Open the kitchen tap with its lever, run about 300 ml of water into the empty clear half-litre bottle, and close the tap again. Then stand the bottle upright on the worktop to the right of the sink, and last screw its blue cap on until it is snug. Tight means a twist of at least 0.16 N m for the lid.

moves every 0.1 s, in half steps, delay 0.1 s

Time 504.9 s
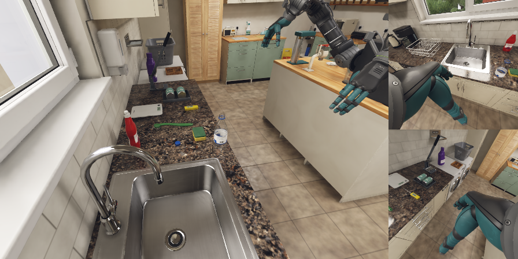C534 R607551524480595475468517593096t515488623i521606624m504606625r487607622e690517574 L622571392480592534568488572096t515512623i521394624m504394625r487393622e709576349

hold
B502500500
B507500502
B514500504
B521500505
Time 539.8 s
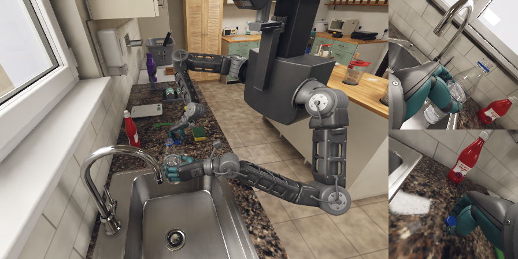C534 R474654449500600500402500522023t515526624i522566626m503564625r487559622e481568524 L475627382433526569572500570056t515489624i521418625m504418625r488418622e609641346

R500452500500488500500 L519500577500516500500
R499442499500484500500 L523500587500520500500
R500438500501482499500 L525500591500522500500
R500436497500480500500 L525500594500522500500e489504506
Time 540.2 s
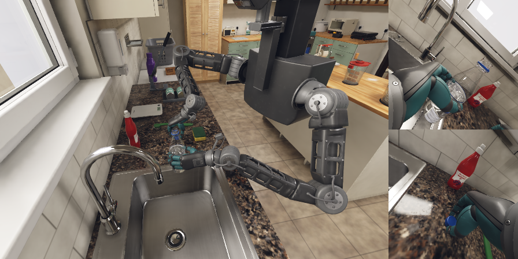C534 R474644449500600500401500513023t515526624i522566626m503564625r487559622e483563529 L479627398442526577580500561056t515489624i521418625m504418625r488418622e609642348

R501436499500478500500 L525500594500520500500e483504509
R501436499500474500500 L524498592500520500500
R503436497500472500500 L524500590500522500500
R503436497500474500500 L520504578500520500500
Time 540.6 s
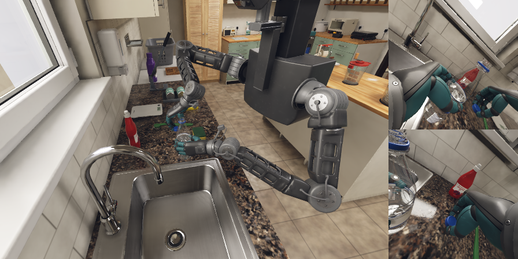C534 R474630448500600500400500496023t515526624i522566626m503564625r487559622e487557537 L485627419454526585588500548056t515489624i521418625m504418625r488418622e606643351

R504436496499472499500 L517508564500514500500
R507438493499470499500 L512516543500510500500
R511438491500468500500e521478525 L507524525500506500500
R518442484500466500500e516480518 L503524511
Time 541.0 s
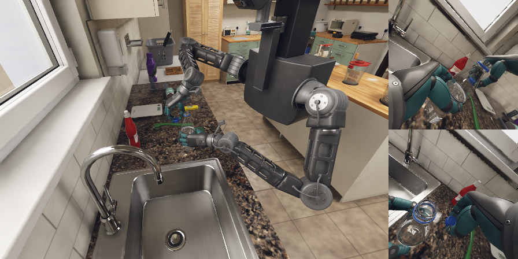C534 R475616448500600500403500474023t515526624i522566626m503564625r487559622e491554545 L489629434464526590593500537056t515489624i521418625m504418625r488418622e603645354

R522448479500464500500 L502518504500502500500
R529456478500464500500 L500516503
R531462475499464499500t504521494i498485495m501493497 L499512499t501478497i500513499m500508499r500503500
R534472472499466499500 L500506500t500493500i500504500m500503500r500501500
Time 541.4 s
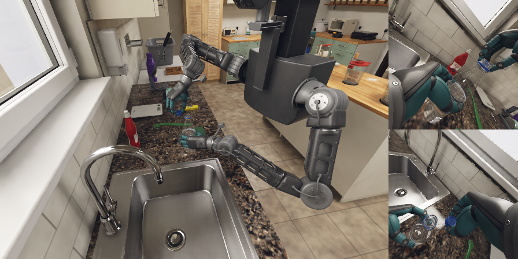C534 R480605443500600500414500450023t515526624i522566626m503564625r487559622e494551547 L490634435466527590593500536056t515489624i521418625m504418625r488418622e604645355

R533482473500470500500 Lt500501500i500499500m500499500r500499500
R530490476500476500500 Lt500503500i500497500m500497500r500497500
R525494482499482499500 Lt500504500i500495500m500495500r500494500
R518496487499486499500 Lt500511500i500487500m500488500r500489500
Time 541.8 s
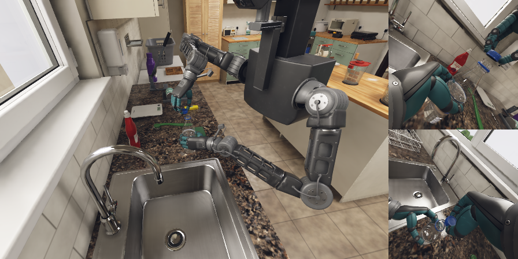C534 R487600438500600500427500432023t517526624i520566626m504563625r487559622e494549546 L490635435466526590593500536060t515492625i521416626m504416626r487417622e604645355

R512498490501490499500t500522494m501494498 Lt500509500i500491500m500491500
R508500494 Lt500505500m500495500
R503500497 Lr500499500
Rt501519495i500487496m500495498 Lt500499500i500501500
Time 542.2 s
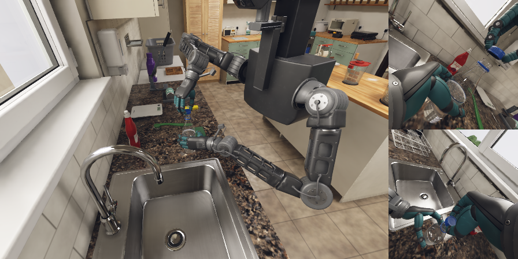C534 R490600436500600501433501426024t516526624i520566626m504564625r487559622e493549545 L490635435466526590593500536080t515501625i521406626m504406626r487406622e604645355

Rt501515496i500489497m500496498
hold
R499504501
R500508503
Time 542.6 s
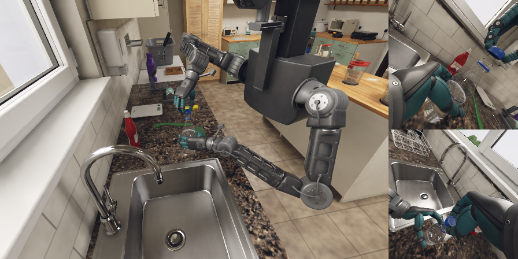C534 R490600435500600501432501426024t515526625i521566626m504564625r487559622e493549544 L490635435466526590593500536079t515500625i521407626m504407626r487406622e604645355

R500510503
R501510501 Lt500497500i500503500m500503500r500503500
R501510501 Lt501495500m500502499
R500510503 Lt500497500m500503500
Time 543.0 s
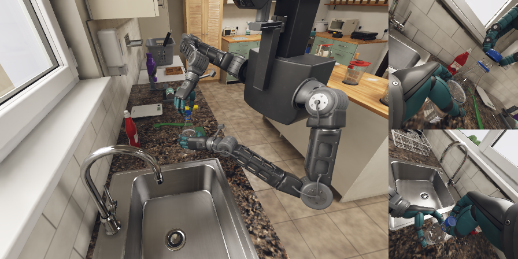C534 R490602436501600500432501426024t515526624i521566626m504564625r487559622e493550545 L490635435466527590593500536077t515499625i521407626m504407626r487407622e604645355

R500512503 Lt500493500i500504500m500503500
R500512500e501498501 Lt500501500i500499500m500501500
R500510500 Li500499500
R500508500
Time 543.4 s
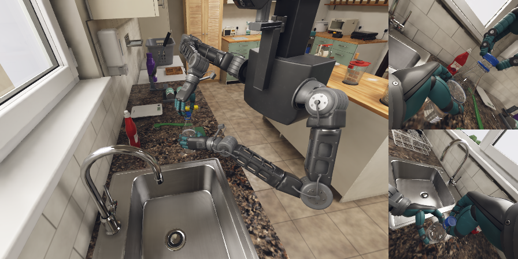C534 R490604436501600500432501426024t515526624i521566626m504564625r487559622e493550545 L490635435466527590593500536068t515494625i521411626m504411625r487409622e604646355

R500510500
R500512500
R500500500t501518495i499488497m500495499
Rt501519495i499487497
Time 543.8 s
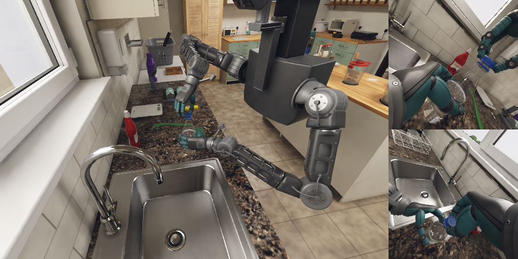C534 R490605436500600500432500426024t515526624i521565625m504564624r487559622e493551545 L490635435466526590593500536072t515497625i521409626m504410625r487409622e604646355

hold
Rt502519495i500487496
hold
hold
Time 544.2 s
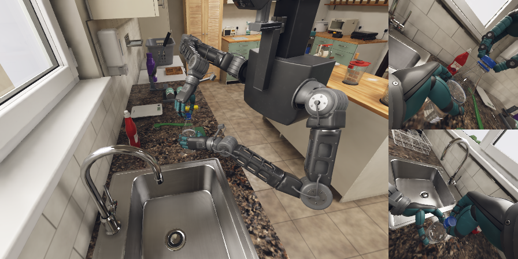C534 R490605436500600500432500426024t515526624i520565626m504564625r487559622e493551545 L490635435466527590593500536072t515497625i521409626m504410625r487409622e604646355

Lt500498500i500502500m500504500r500503500
Lt500497500i500504500m500505500r500504500
Lt500497500m500505500r500504500
Lt500497500i500504500m500505500r500504500
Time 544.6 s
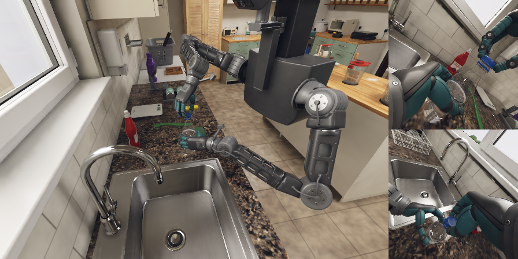C534 R490605436500600500432501426024t515526624i521565626m504563625r487559622e493551545 L490635435466526590593500536068t515495625i521411626m504413625r487411622e604646355

Lt500497500i500504500m500505500r500505500
Lt500497500i500504500m500505500r500505500
Lt500496500i500504500m500499500r500505500
Li500504500m500499500r500505500
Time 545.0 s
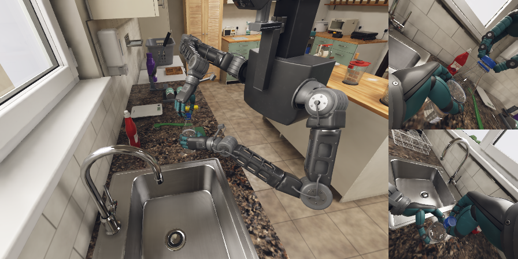C534 R490605436500600500432501426024t515525624i521565626m504563625r487559622e493551545 L490635435466527590593500536061t515492625i521416626m504417625r487417622e604646355

Lt500501500i501500500m500501500r500500499
Lt500492500i500504500m500504500r500501500
Lt501482498i500509499m500507499r500503500
Lt502473496i499515498m500508498
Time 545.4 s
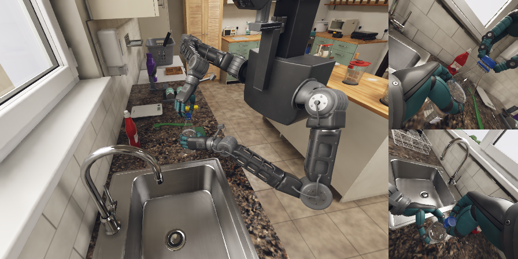C534 R490605436500600500432501426024t515525624i521565626m504563625r487559622e493551545 L490635435466527590593500536060t515492625i521417626m504417625r487418621e604646355

Lr500504499
Lt502473496i500516498m500510499r500505499
hold
hold
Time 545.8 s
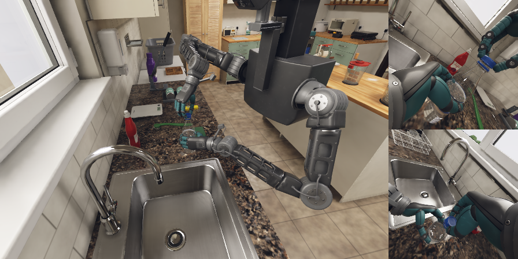C534 R490605436500600500432501426024t515525624i521565626m504563625r487559622e493551545 L490635435466527590593500536056t515489625i521418625m504418625r487418621e604646355

R500502500500510500500t503525492i499484495m501494498 Lm501510498
R500502500500532500500t503529490i499482494m501492497
R501502501500556500500t504531489i499481493
R501502501500576500500t505534487i499479492m500491496
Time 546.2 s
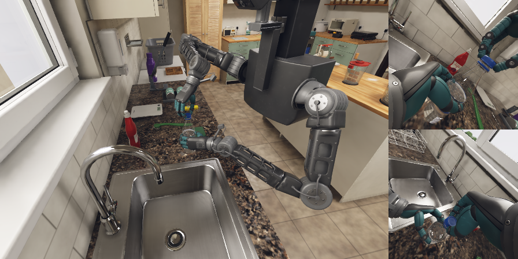C534 R490605436500600500425500434023t514526624i521565626m504563625r487559622e492549543 L490635435466526590593500536056t515490625i521419625m504418626r487418621e604646355

R501504499501586499500
R501504499501588499500
R501502501503590500500
R501504501503590500500
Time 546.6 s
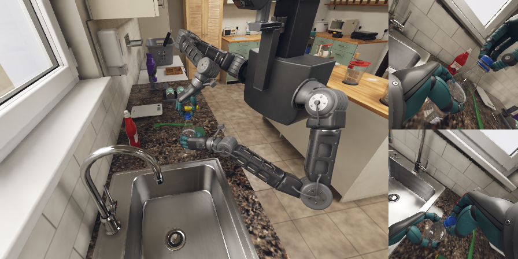C534 R490605436501600499401501489023t514526624i521565626m504563625r487559622e489542526 L490635435466527590593500536056t515490625i521419626m504419625r487419621e604646355

R501504501501588499500
R501504501501588499500
R501504501503590500500
R503504500501590499500
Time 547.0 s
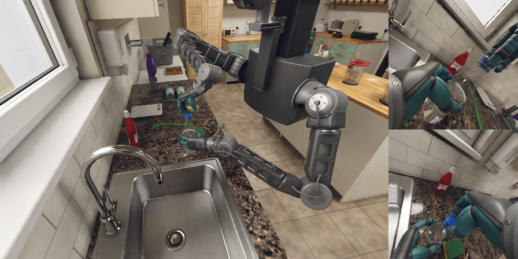C534 R490605437500600499415500553023t514526624i521565626m504563625r487559622e487540509 L490635435466526590593500536056t515490625i521419626m504419625r487419621e604646355

R503504500501590499500
R501504501501590499500
R501504501501590499500
R501504501500590497500
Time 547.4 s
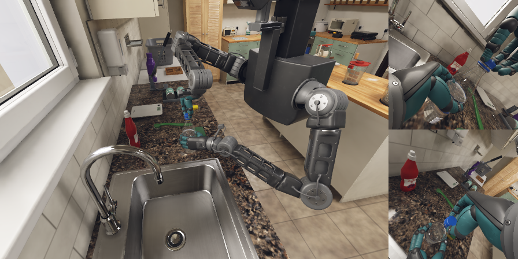C534 R490605437499600500466500594023t514526624i521565626m504563625r487559622e487542499 L490635435466527590593500536056t515490625i521419626m504419625r487419621e604646355

R503504500499588499500
R503504500499588499500
R503504500500590497500t507534487
R500504500500590497500
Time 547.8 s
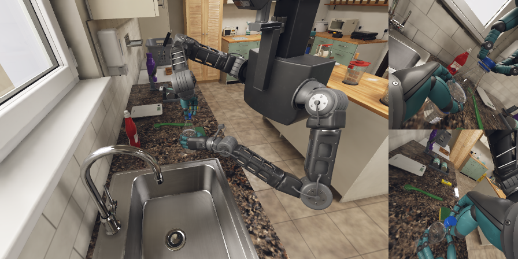C534 R491605437499600500531500595023t514526624i521565626m504563625r487559622e486545498 L490635435466526590593500536056t515490625i521419626m504419625r487419621e604646355

R500504500499590499500
R500504500499590499500
R500502500499590499500
R501504499499584499500
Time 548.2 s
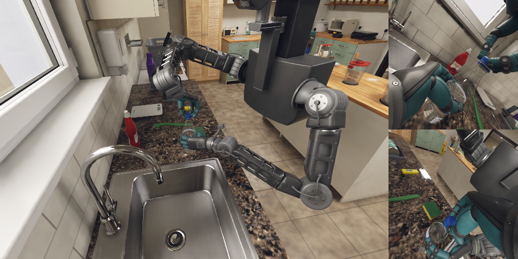C534 R491606437499600501584500555023t515526624i521565626m504563624r487559622e484547506 L490635435466526590593500536056t515490625i521419626m504419625r487419621e604646355

R500504500499572499500
R500502500499558499500
R500502500499544499500
R500504500499532499500
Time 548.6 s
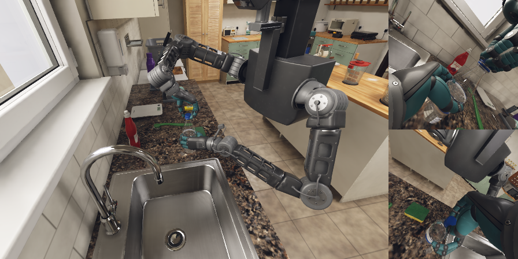C534 R491606437500600501600500504023t515526624i521565626m504563624r487559622e485547517 L490635436466526590593500536056t515490625i521419626m504419625r487419621e604646355

R500504500497520500500
R500502500497514500500
R500502500499512499500
R500502500500510500500
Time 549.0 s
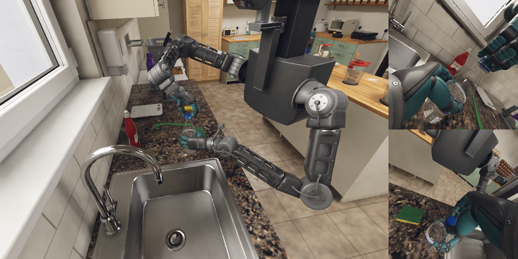C534 R491606437500600500599500486023t515526624i521565626m504563624r487559622e485548522 L490635435466526590593500536056t515490625i521419626m504419625r487419621e604646355

R500502500499510501500
R500504500499518501500
R500504500500528500500 Lt502472495i499515498m500509498r501504500
R500502500499526499500
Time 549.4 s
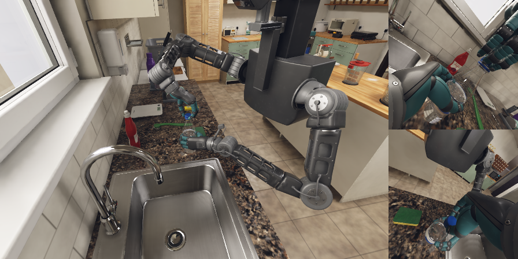C534 R491606437500600501597500476023t515526624i521565626m504563624r487559622e486547524 L490635435466527590593500536056t515490625i521419626m504419625r487419621e604646355

R500502500499518499500
R500502500500514500500
R500502500500512500500
R500504500499512501500
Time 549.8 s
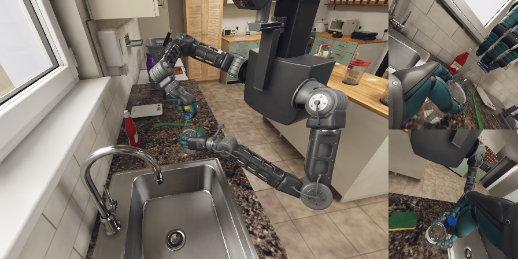C534 R491606436500600501592500462023t514526624i521565626m504563625r487559622e487547528 L490635435466526590593500536056t515490624i521419625m504419625r488419622e604646355

R500504500499512501500
R500502500500512500500
R500502500500512500500
R500502500500512500500
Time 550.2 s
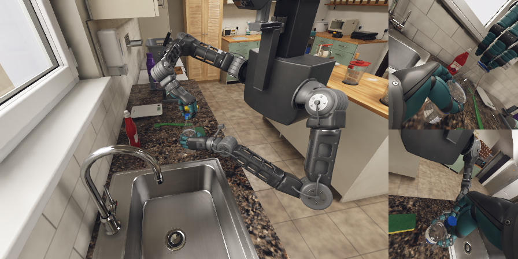C534 R491606436500600501589500454023t513526624i521565626m504563625r487559622e488547530 L490635435466526590593500535056t515490624i521419625m504419625r488419622e604646354

R500502500500512500500
R500502500499512499500
R500504500497512500500t510534486i499478492m501491497
R500504500499518501500
